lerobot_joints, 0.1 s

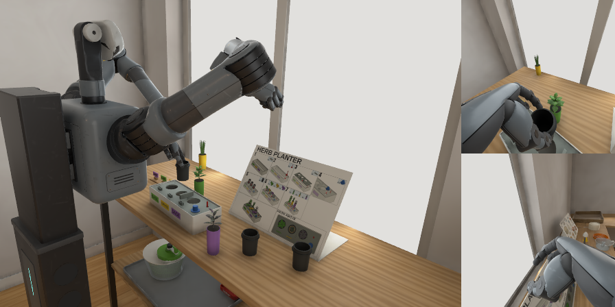R joints 128 82 -99 112 -110 93 -34, 572 -233 451, 70 10 -71, 14 -99 0, 18, tips 17 22 124, 26 70 125, 6 44 75, -13 40 66. L joints 122 57 -112 137 -113 76 -10, 418 85 200, 33 -32 -89, -61 -79 6, 30, tips 17 -13 124, 26 -75 125, 6 -45 64, -13 -42 57. Torso joints 658. Camera -349 -885 616, 71 64 -29, 68 -73 3
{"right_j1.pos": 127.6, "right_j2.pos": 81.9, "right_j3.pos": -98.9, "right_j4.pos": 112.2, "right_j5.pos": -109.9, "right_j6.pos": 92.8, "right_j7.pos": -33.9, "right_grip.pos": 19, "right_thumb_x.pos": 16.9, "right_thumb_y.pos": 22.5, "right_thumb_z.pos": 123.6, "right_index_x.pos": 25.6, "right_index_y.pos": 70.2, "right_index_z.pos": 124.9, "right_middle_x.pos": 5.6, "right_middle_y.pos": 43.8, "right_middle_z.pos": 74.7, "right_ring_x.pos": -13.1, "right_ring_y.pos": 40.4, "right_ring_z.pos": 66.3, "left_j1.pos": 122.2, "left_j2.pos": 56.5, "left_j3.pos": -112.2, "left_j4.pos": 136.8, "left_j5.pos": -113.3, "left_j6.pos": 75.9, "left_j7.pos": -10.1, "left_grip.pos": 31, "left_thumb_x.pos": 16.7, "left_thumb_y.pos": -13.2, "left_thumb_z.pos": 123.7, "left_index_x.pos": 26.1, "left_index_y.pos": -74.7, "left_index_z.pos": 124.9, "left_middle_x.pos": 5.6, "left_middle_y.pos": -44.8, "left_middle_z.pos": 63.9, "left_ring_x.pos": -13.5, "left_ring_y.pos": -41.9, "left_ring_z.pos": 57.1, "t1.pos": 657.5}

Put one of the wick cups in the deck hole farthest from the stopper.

{"right_j1.pos": 127.6, "right_j2.pos": 82.0, "right_j3.pos": -98.9, "right_j4.pos": 112.2, "right_j5.pos": -109.9, "right_j6.pos": 92.8, "right_j7.pos": -34.0, "right_grip.pos": 19, "right_thumb_x.pos": 16.8, "right_thumb_y.pos": 22.6, "right_thumb_z.pos": 123.6, "right_index_x.pos": 25.7, "right_index_y.pos": 70.6, "right_index_z.pos": 124.9, "right_middle_x.pos": 5.6, "right_middle_y.pos": 43.8, "right_middle_z.pos": 74.4, "right_ring_x.pos": -13.2, "right_ring_y.pos": 40.4, "right_ring_z.pos": 66.4, "left_j1.pos": 121.4, "left_j2.pos": 64.0, "left_j3.pos": -118.7, "left_j4.pos": 140.7, "left_j5.pos": -119.5, "left_j6.pos": 74.8, "left_j7.pos": -10.6, "left_grip.pos": 15, "left_thumb_x.pos": 18.7, "left_thumb_y.pos": -24.1, "left_thumb_z.pos": 122.7, "left_index_x.pos": 25.1, "left_index_y.pos": -63.8, "left_index_z.pos": 123.1, "left_middle_x.pos": 5.6, "left_middle_y.pos": -44.4, "left_middle_z.pos": 64.0, "left_ring_x.pos": -13.2, "left_ring_y.pos": -41.2, "left_ring_z.pos": 57.5, "t1.pos": 657.1}
